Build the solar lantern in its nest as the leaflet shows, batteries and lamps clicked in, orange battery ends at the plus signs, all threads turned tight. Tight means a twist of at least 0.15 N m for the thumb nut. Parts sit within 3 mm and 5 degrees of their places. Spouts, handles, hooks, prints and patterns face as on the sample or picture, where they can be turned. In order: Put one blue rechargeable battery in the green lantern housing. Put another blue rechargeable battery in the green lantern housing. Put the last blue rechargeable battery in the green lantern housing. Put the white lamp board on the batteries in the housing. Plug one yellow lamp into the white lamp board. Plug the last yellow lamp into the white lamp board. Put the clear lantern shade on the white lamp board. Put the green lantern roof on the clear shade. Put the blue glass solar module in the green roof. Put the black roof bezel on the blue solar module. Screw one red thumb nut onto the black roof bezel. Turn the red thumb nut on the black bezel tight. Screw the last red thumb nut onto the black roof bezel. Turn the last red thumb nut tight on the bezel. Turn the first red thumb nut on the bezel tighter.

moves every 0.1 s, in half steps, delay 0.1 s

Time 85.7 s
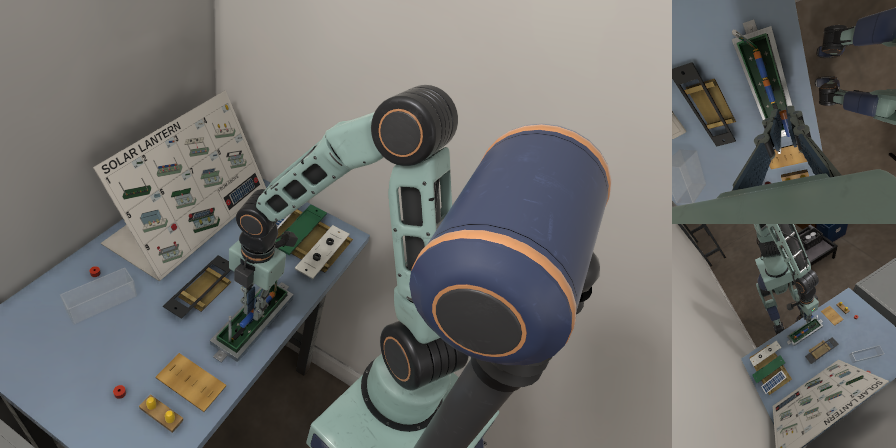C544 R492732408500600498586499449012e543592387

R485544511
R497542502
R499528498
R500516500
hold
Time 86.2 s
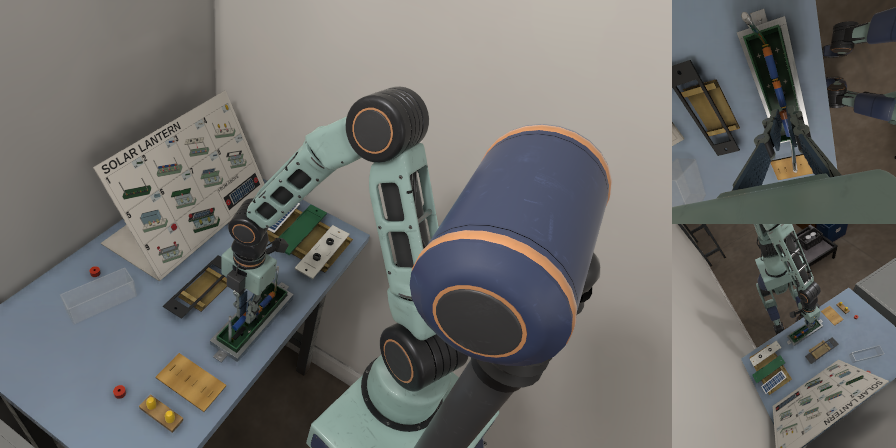C544 R489741411500600499586500449012e536598395

R500502500
hold
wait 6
R499508494
R497516490
R496522493
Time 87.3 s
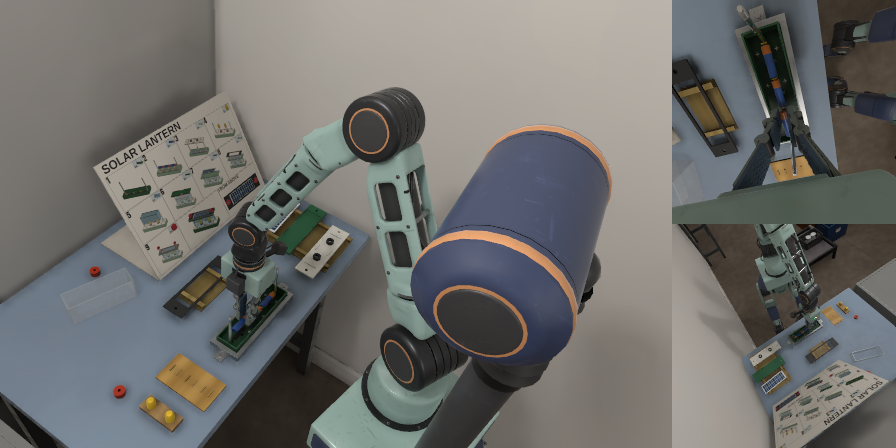C544 R489743410500600499586500449012e534599395

R498522497
R499522498
R500522500
R500520500
R500524500502500499500
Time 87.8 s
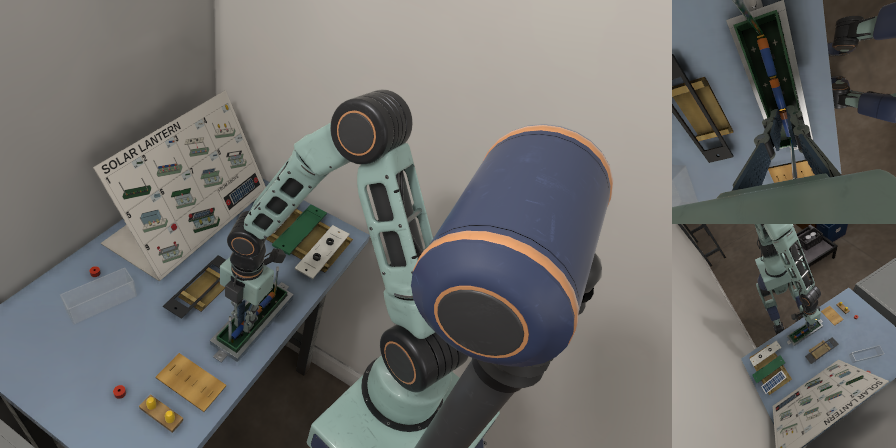C544 R488748409499600499586500449012e530602398

R500520500
R500514500
R500510500
R500508500
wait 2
R500508500498500501510
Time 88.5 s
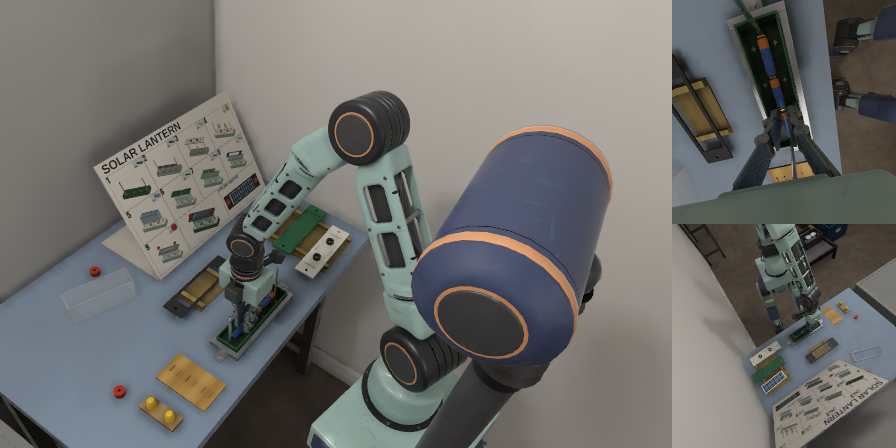C544 R488748409500600500586500449012e530602397

R500508500498500501506
hold
hold
R500496500
R500486500
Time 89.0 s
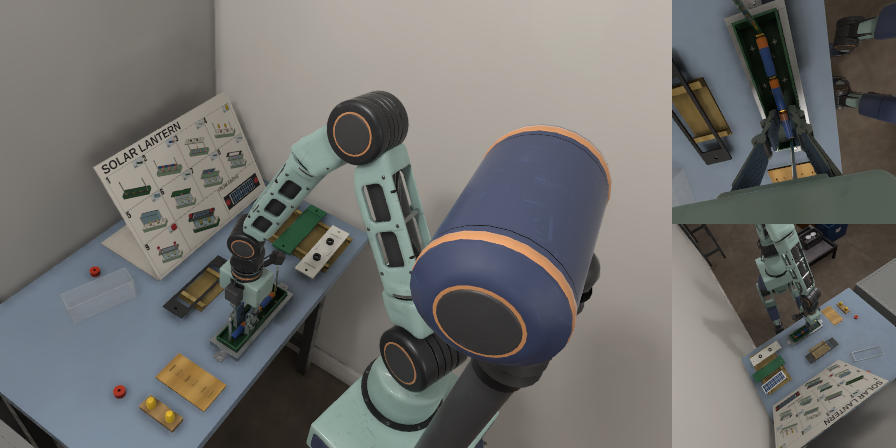C544 R488749409499600499586500449018e530602397

R497480495
R492482486502500499500
R490488483
R491494484
R495500491
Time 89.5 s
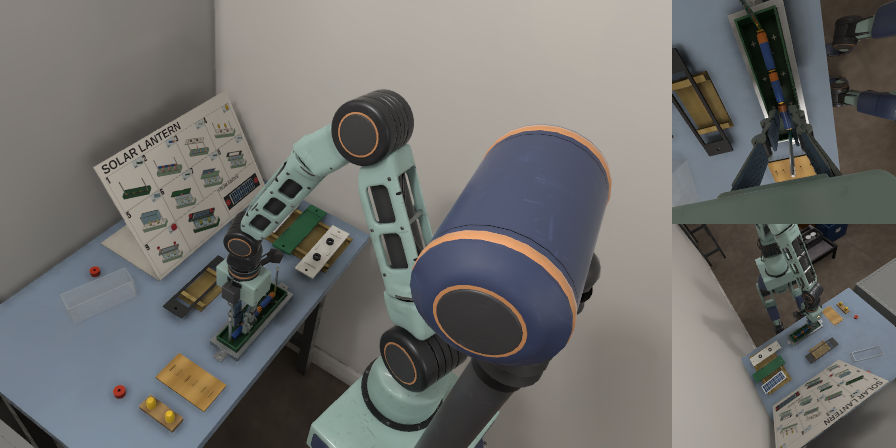C544 R487745407500600500586500449018e531600394

hold
hold
R500500500
hold
R500500500500498500482
hold
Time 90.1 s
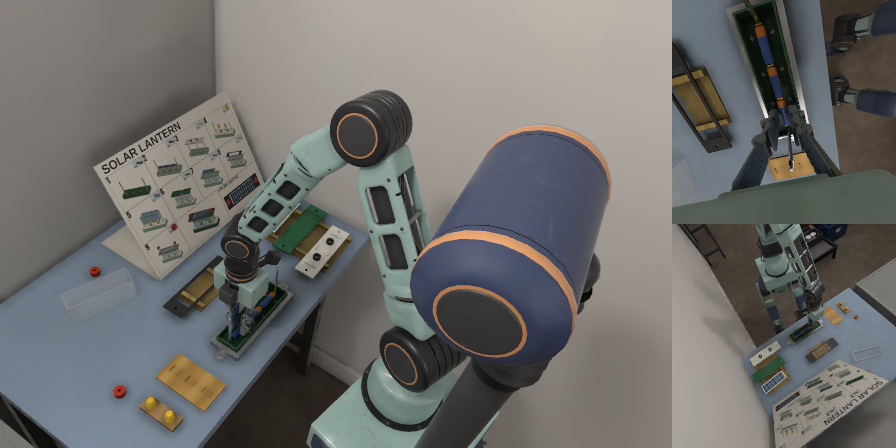C544 R486745406500600500586500450016e530600394

hold
hold
hold
hold
R500504500
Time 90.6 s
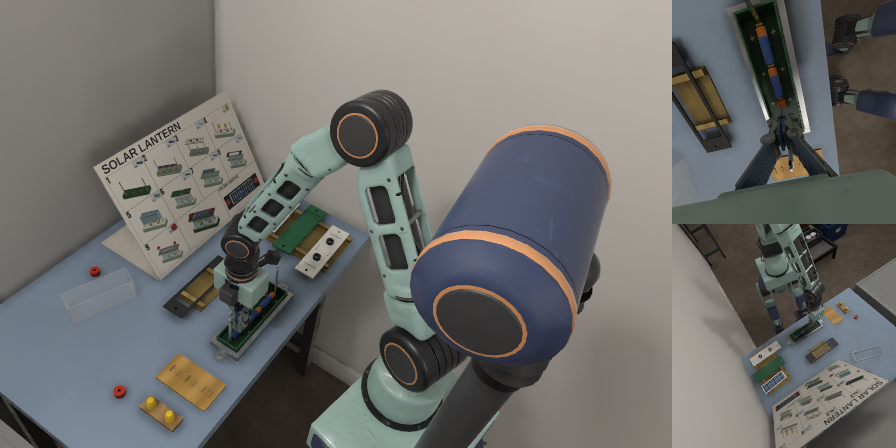C544 R486745406500600500587500450000e530600394

R500512500
R500518500
R500520500
R500524500
R502526499
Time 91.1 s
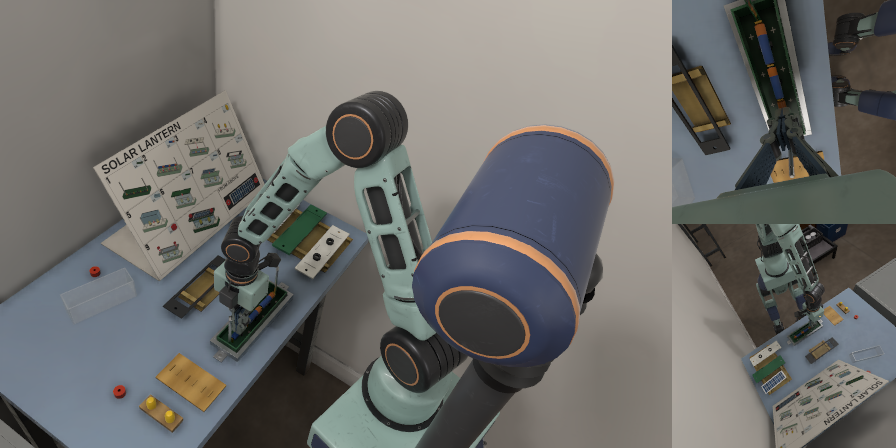C544 R486747406499600500586501450000e529601395

R502530499
hold
R503518498
R503498498
R510484510
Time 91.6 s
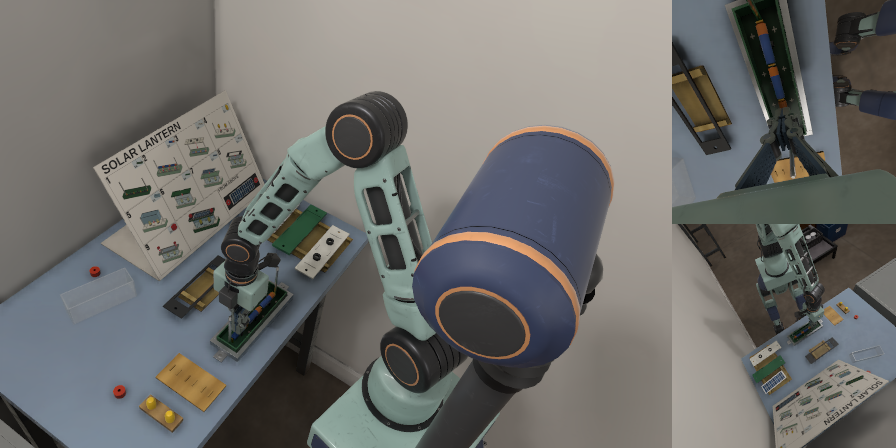C544 R486747406499600500586501450000e528601395

R523478531
R528484548
R530502552
R523512540
R511516519
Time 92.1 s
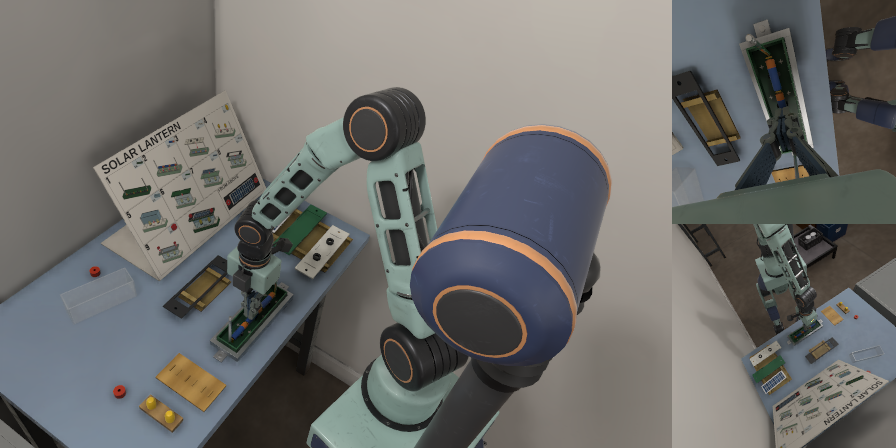C544 R492745416500600500586500450000e535600398

R503518505
R500522500
R500522500
R500526500
R500528500
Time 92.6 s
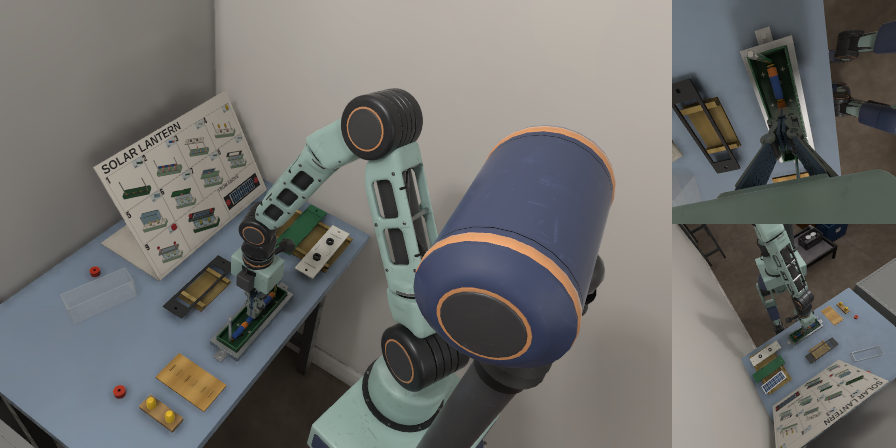C544 R493747417499600500587501450000e534602400

hold
R500518500
R502498499
R509484511
R519478533
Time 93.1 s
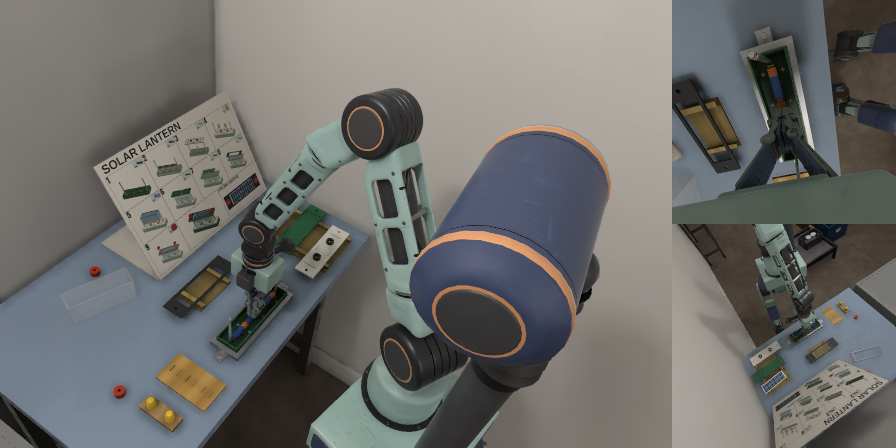C544 R493746418500600500587500450000e535601400

R528486548
R530502552
R523512540
R511516519
R502518503
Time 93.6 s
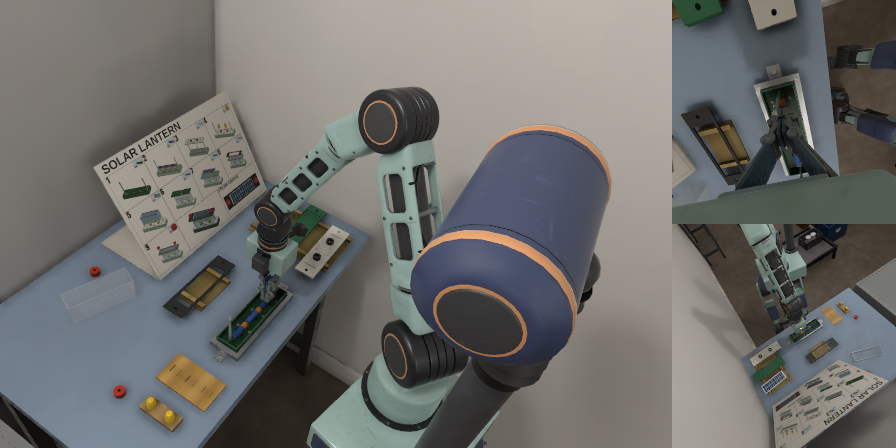C544 R500746428500600500586500450000e541602404

R500520500
R500522500
R500528500
R500530500
hold
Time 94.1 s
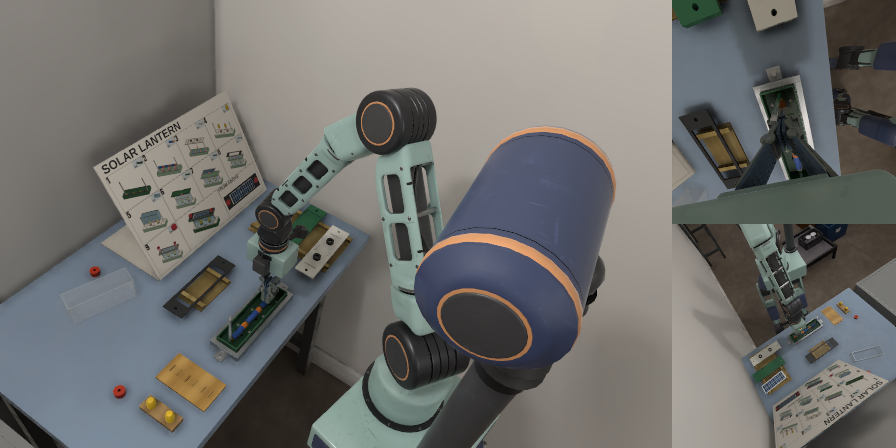C544 R500747429499600501587501450000e540603405

R500520500
R500500500
R500486500
R500478500
R499480498
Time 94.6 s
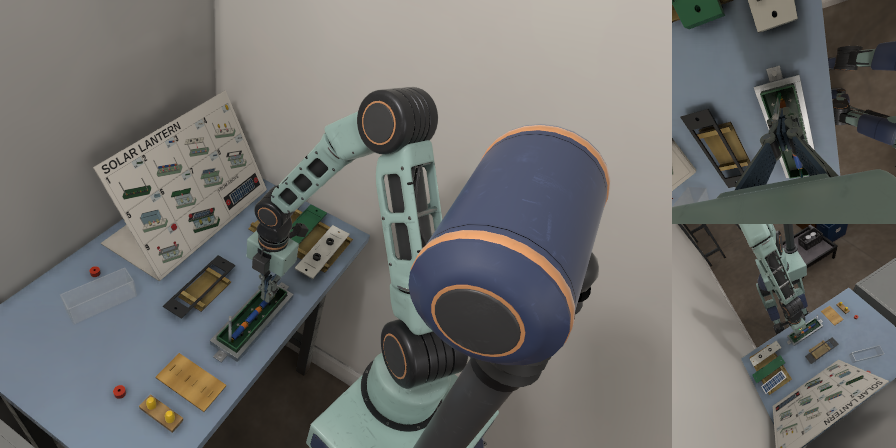C544 R500744429500600500586500450000e542601404

hold
hold
hold
R500490500500500500540
R502476503500500500540
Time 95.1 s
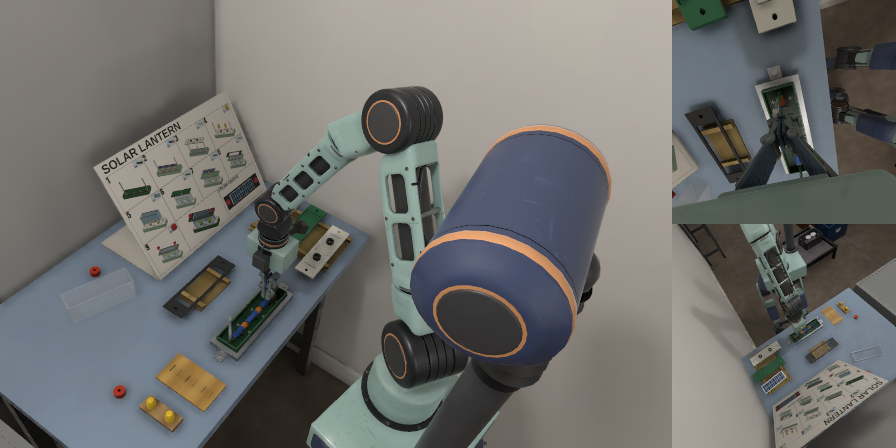C544 R499743428500600500587500450000e542601403

R510454513500500500540
R521440527500500500540
R536446551500500500540
R552462569499500498538
R561478580
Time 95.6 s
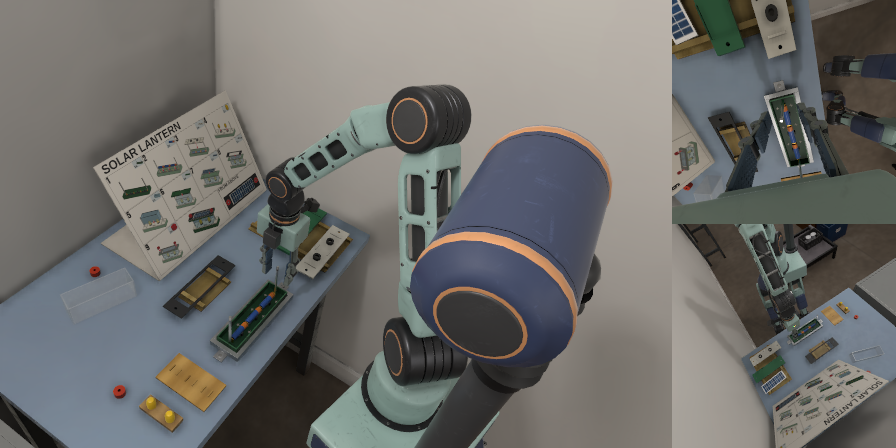C544 R505731436500600500587500450054e550596398

R563488584500500500500
R563496584
R563502584
R562506582
R560508579
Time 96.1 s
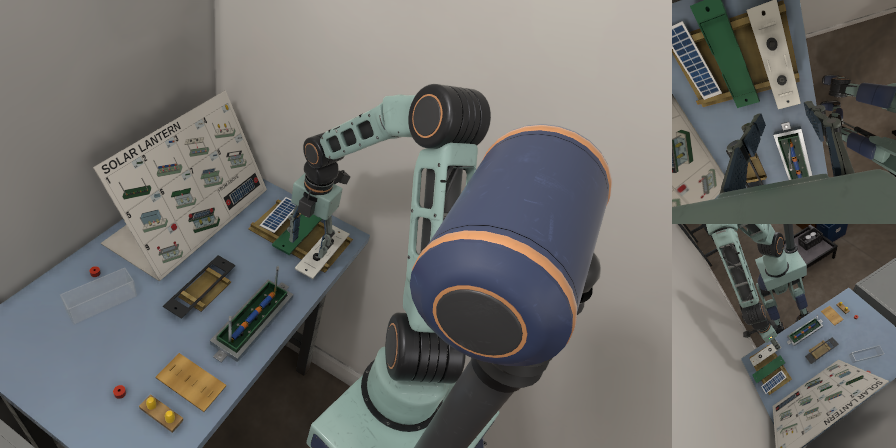C544 R522728459500600500587500450071e559599405

R549512564502498499500
R537516548
R521518527
R506514510
R500508500
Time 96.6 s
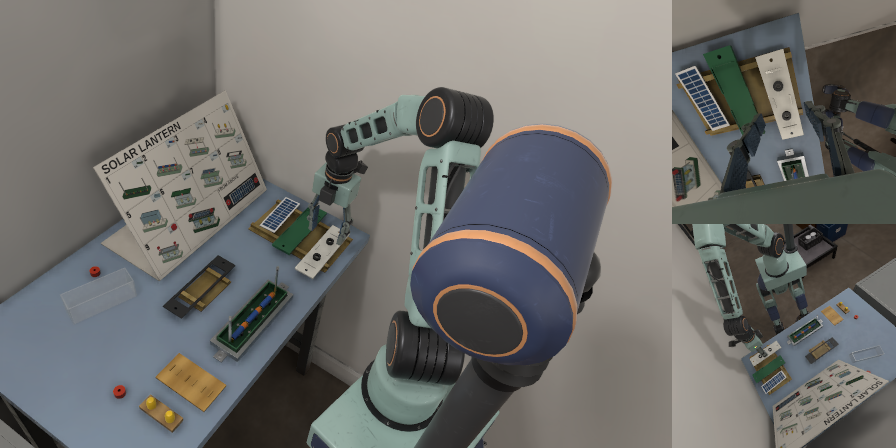C544 R532732472500600500587500451071e565605414

R500504500
hold
hold
hold
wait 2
R498510501
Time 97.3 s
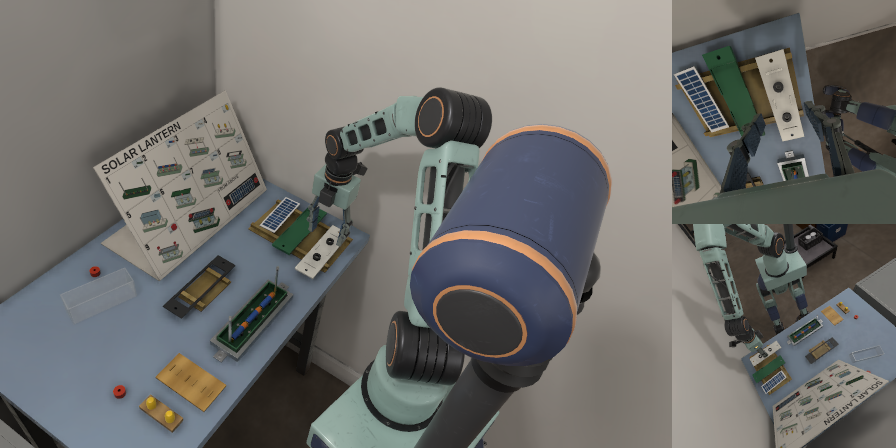C544 R532733472500600500587500451071e564606414

R499524503
R500544504
R500556504497500499500
R500552504
R501542502
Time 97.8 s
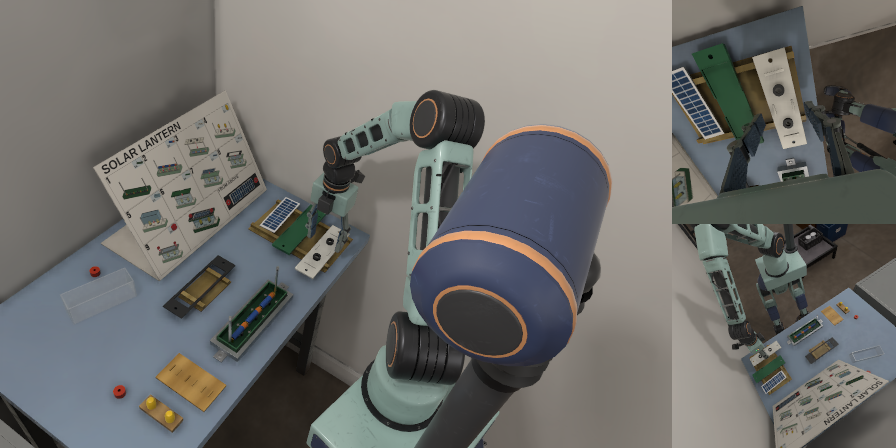C544 R532741473500600499587500451071e563610419

R502528499
R501518497
R500508500
hold
hold
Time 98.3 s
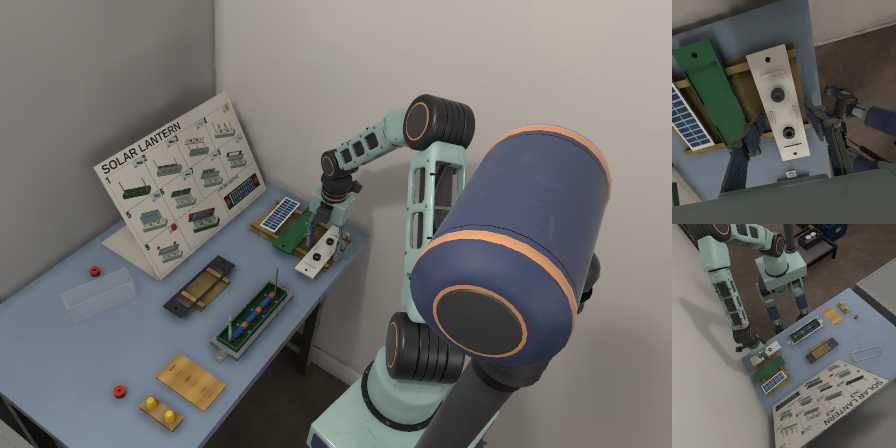C544 R532748473500600499587499451071e562614423

R500500500
R500500500500500500478
hold
hold
hold
hold
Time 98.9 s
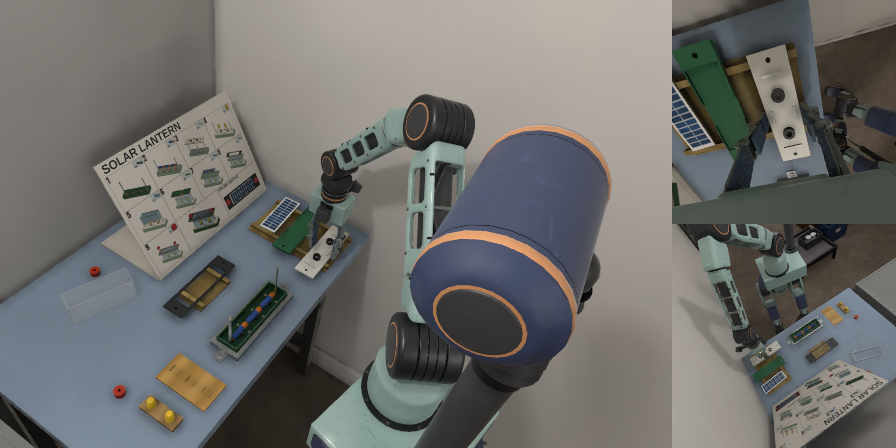C544 R532748473500600499587499451055e562614423

hold
R500500500500500500492
hold
hold
R500488500
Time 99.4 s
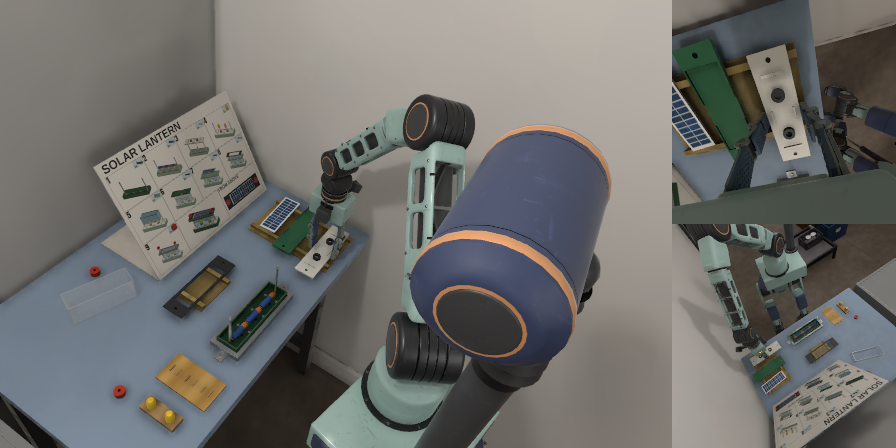C544 R532748473500600499587499451054e562614423

R500472500
R498444497
R497420490
R492404482
R486400469500502500500
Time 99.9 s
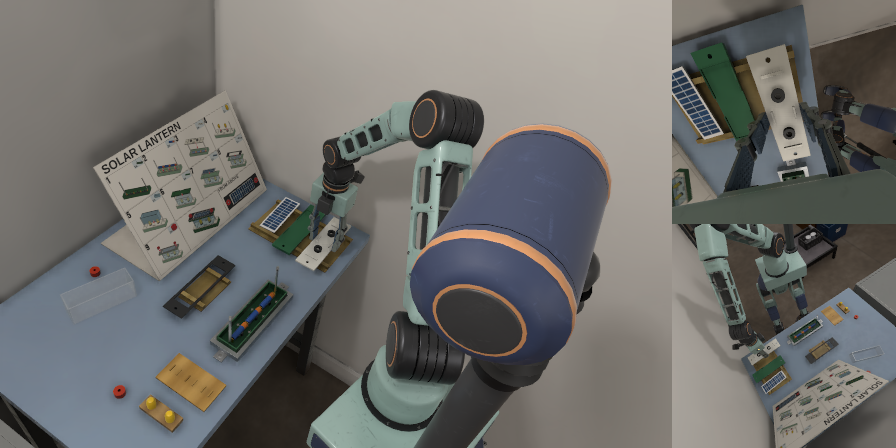C544 R532735472500600500587500451054e564605414

R477412449
R468426433
R463448417
R460468407
R457484402
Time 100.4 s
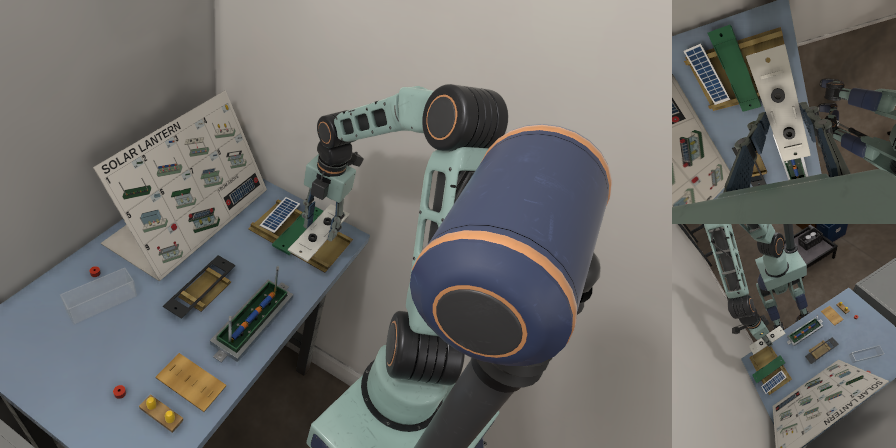C544 R525716458500600500587500450054e563594397

R453494400498502501500
R454500402
R456500401
R457502402
R459506406
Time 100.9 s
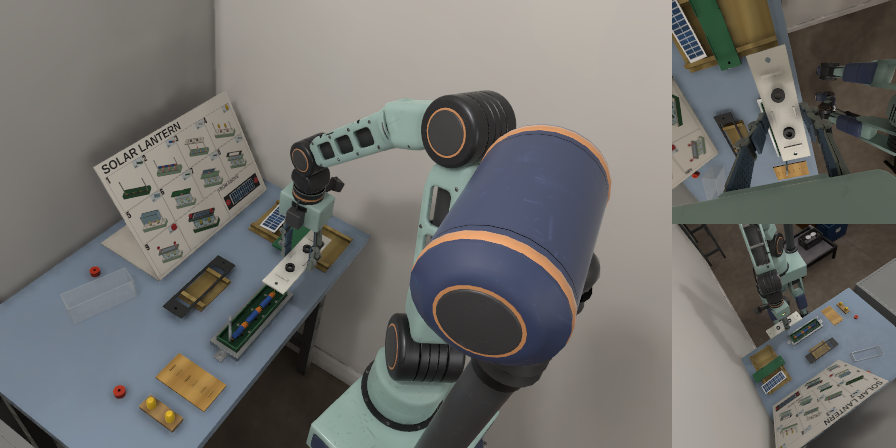C544 R512714428500600500586500449054e558587378

R466508421
R473510437
R482512462497500502500
R491512480
R496508493
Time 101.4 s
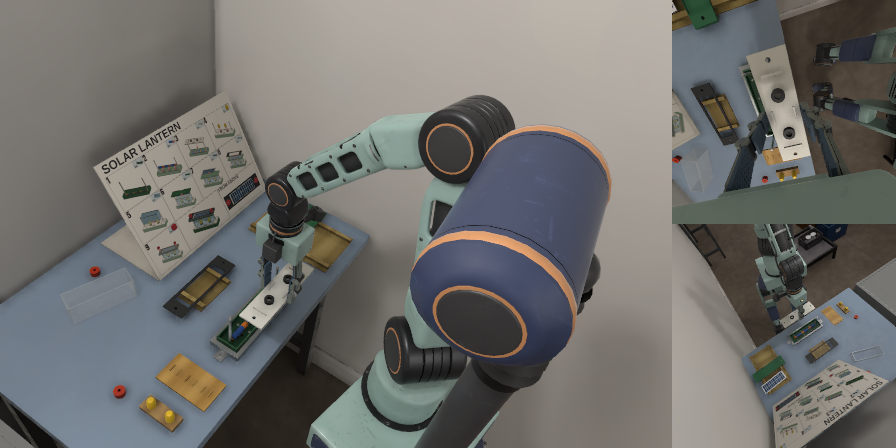C544 R505717411500600499586500449054e556586374

hold
R500500500
R500500500
hold
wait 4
R491500505
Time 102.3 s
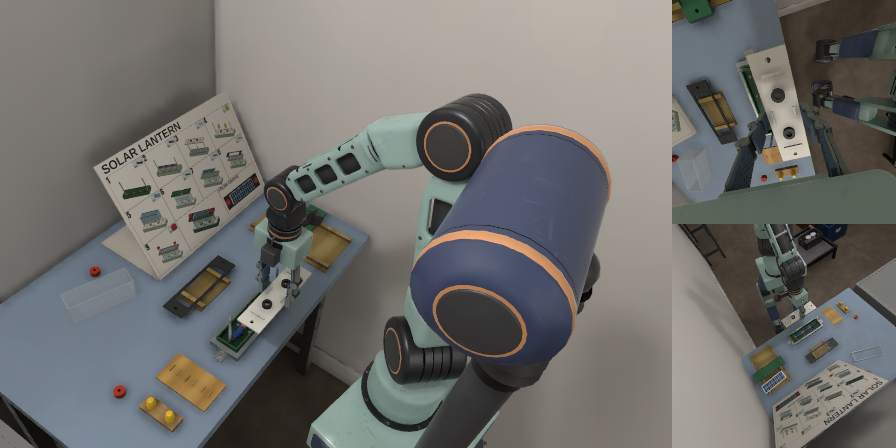C544 R505718410500600499586500449054e555586374

R481502511
R471504517
R462504522502500499500
R460506523
R464510521
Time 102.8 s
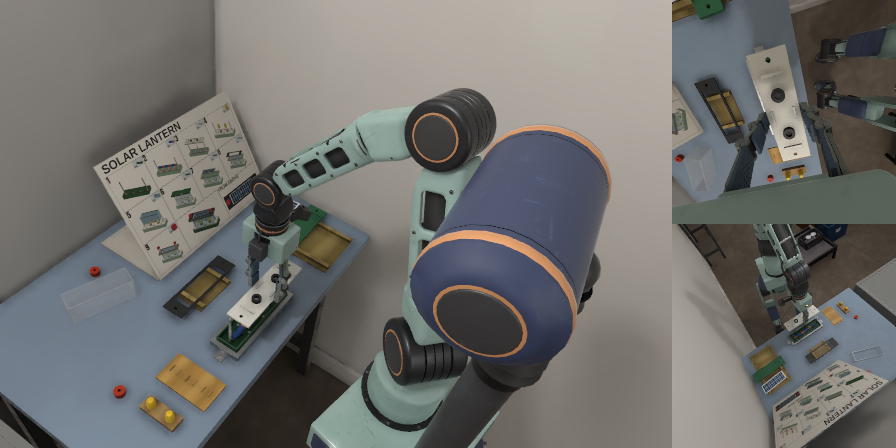C544 R498719414500600499586499449054e553588381

R474514515
R484516509
R493514504e496508521
R498512501e500506516
R503510501
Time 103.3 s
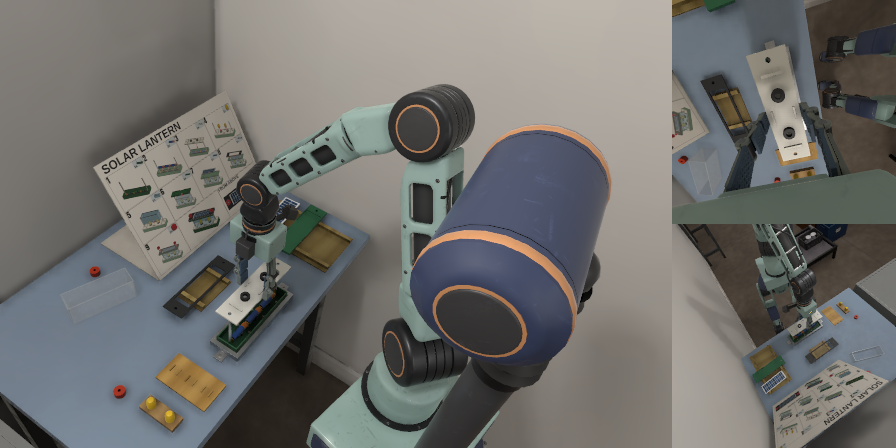C544 R492723417500600500586500449054e549591389

R502510499
R500510500
R500512500
R500512500
R500510500
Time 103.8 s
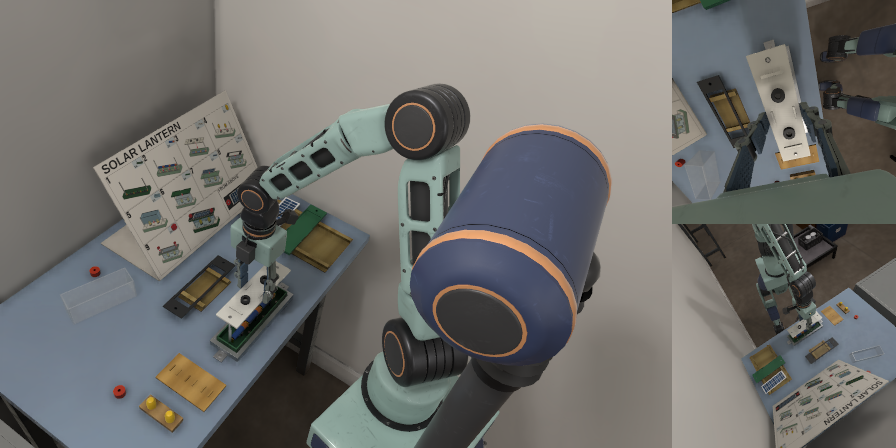C544 R493726417500600500586500449054e548593391

R500508500
R500508500
hold
hold
hold
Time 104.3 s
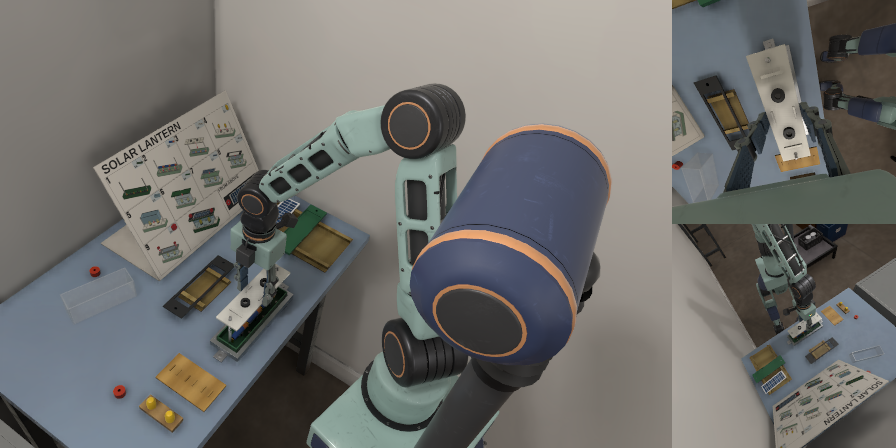C544 R493728417500600500586500449054e547594393

R500514500499500498500
R500530500
R500546500
R502556499
R500556500
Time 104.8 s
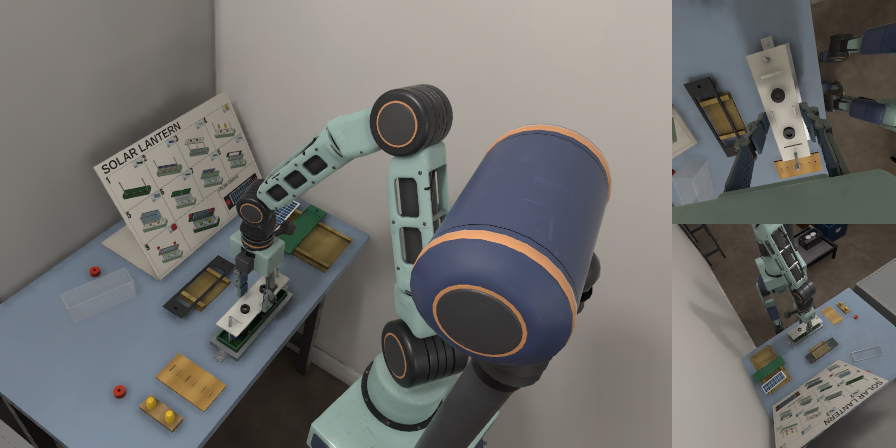C544 R493737417501600499586499449054e542598398

R500550500
R500536500
R500520500
R500508500
hold
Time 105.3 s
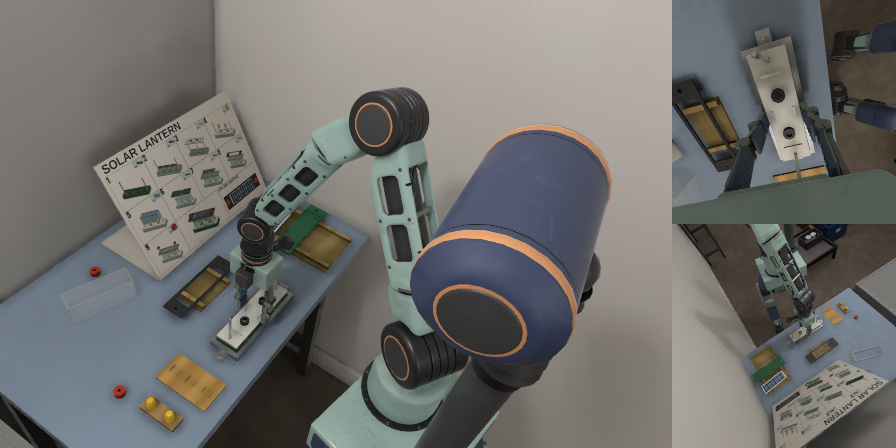C544 R493745417501600499586499449054e538602402

hold
R500504500500500500510
hold
hold
hold
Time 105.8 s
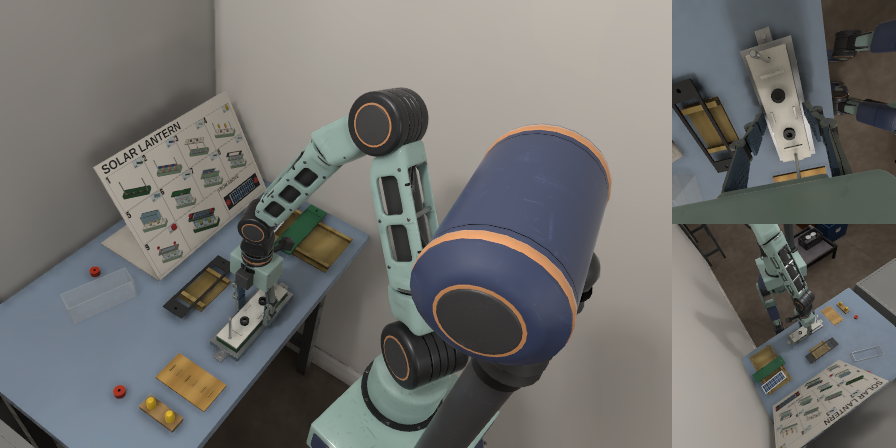C544 R493746417500600499586499449065e537602403

R500492500
R500482500
R498470497500502500500
R492456486500504500500
R477452469498508504500
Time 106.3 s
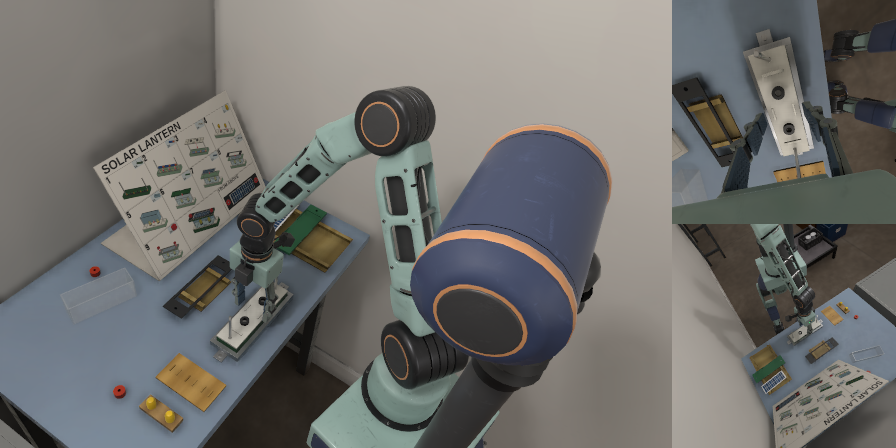C544 R492741417500600499586499448065e539600401

R460458447497514506500
R449472432495520507500
R440482421493522508500
R438490421492522509500
R437496419493524511500
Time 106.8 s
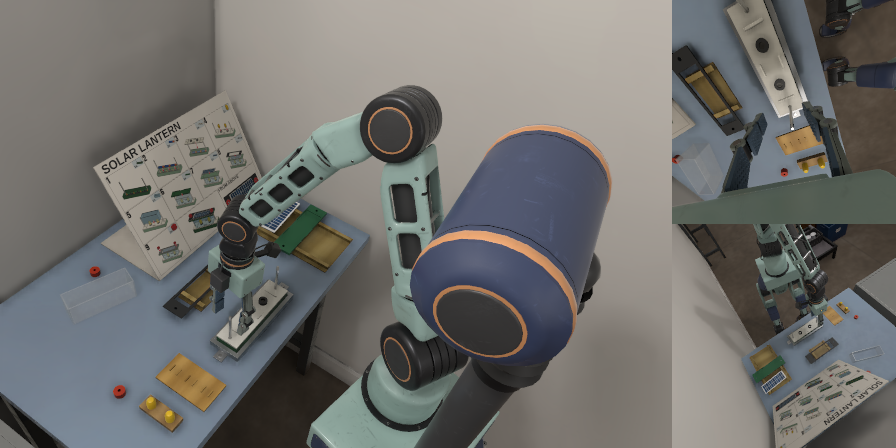C544 R480732400494600496576502435065e539595391

R438500421491526512500
R439500420490524510500
R437500419490524510500
R437502419490524510500
R440504421489522509500
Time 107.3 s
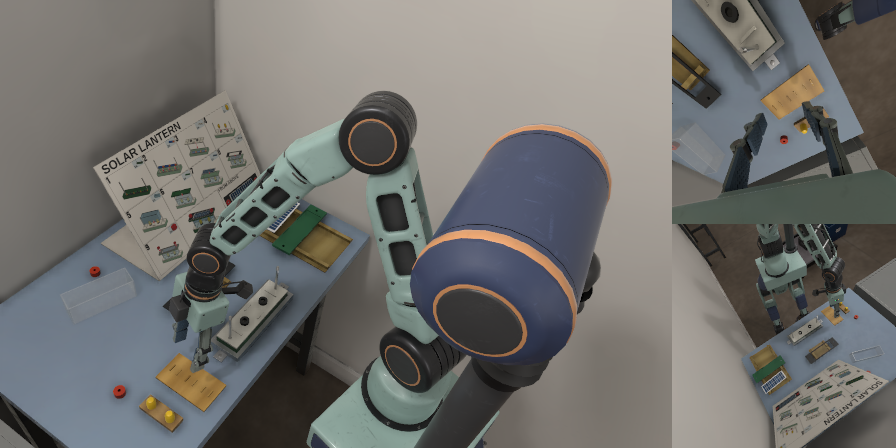C544 R463732378483598491559503419065e531595385

R446506427491518508500
R452510438492516507500
R462514450494512506500
R476514467
R489514485498502501500
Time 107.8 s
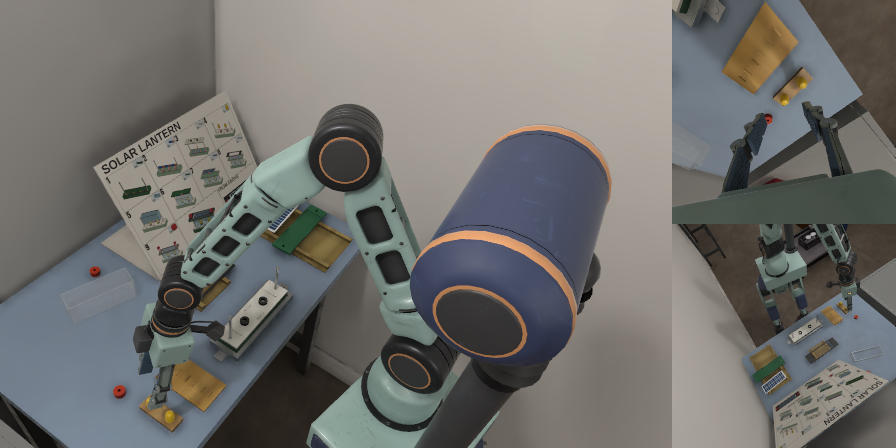C544 R450735361476596488546500411065e521598378

R496510498
R500506500
hold
hold
hold
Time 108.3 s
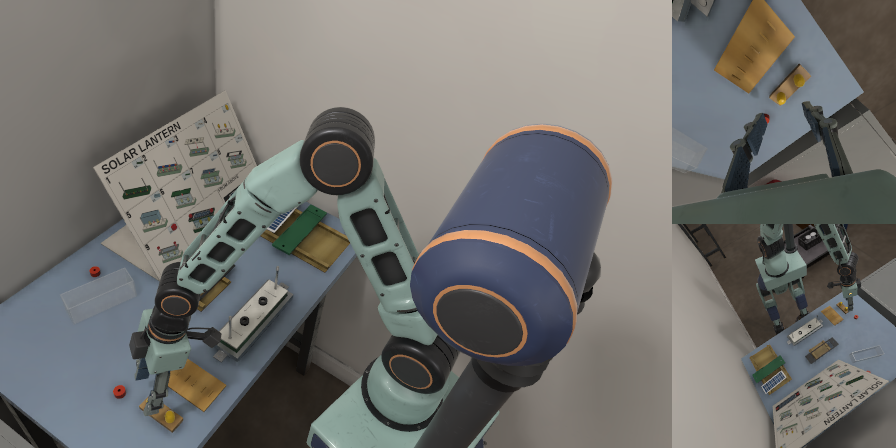C544 R449737360476596487546500411065e519599378

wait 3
R499508503500500500467
R499518503
R498522501
R497522499
R500522500
R500524500
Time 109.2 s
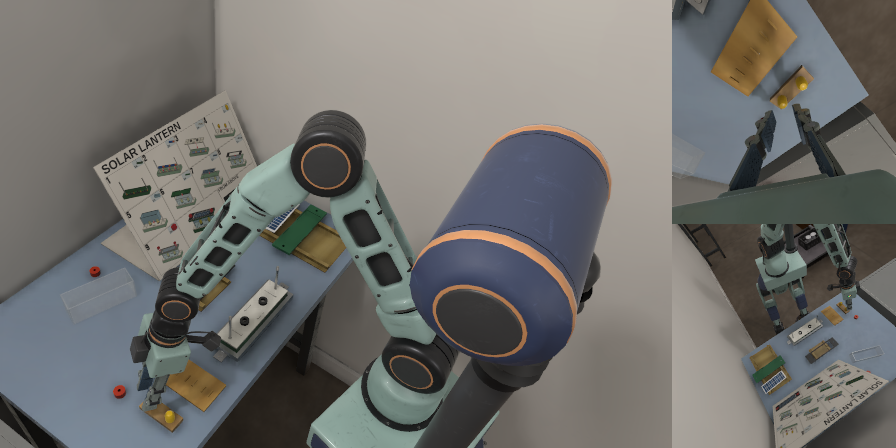C544 R449741360476596487546500411032e515602378

R500522500499500503500
R500522500
R501520502
R500518500
R500510500
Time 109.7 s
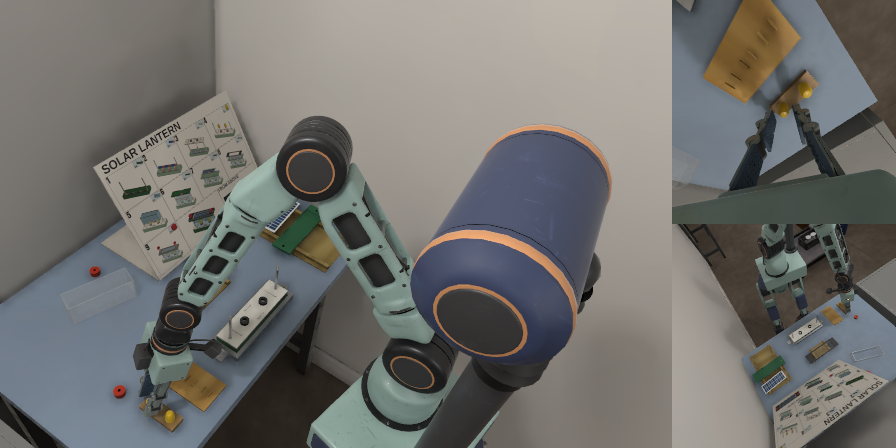C544 R449747360475596487546500411032e511605379

hold
hold
R500500500500500500468
hold
hold
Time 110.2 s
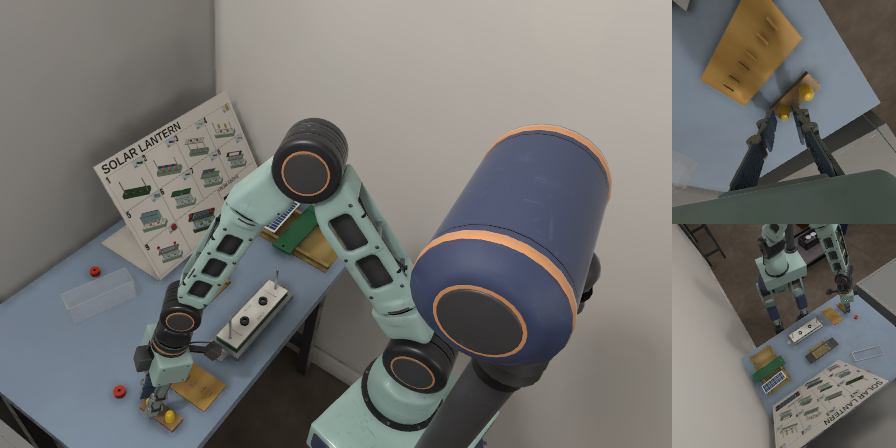C544 R449748360475596487546500411025e510606379

hold
hold
hold
hold
hold
